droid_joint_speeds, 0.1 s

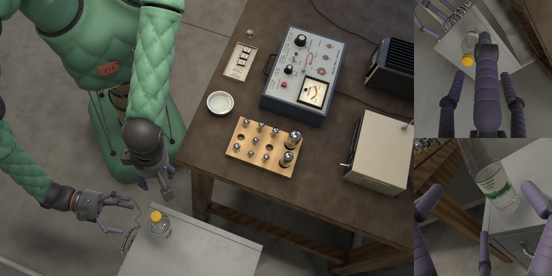R joints 34 75 27 55 85 70 12, 608 -145 733, 57 82 -6, 82 -57 -1, 102. L joints -21 52 11 71 -23 56 -113, 603 -37 946, 0 0 -100, -54 84 0, 65. Torso joints 253. Camera 924 -60 1817, -38 19 -90, 40 92 3

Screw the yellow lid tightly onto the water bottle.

done
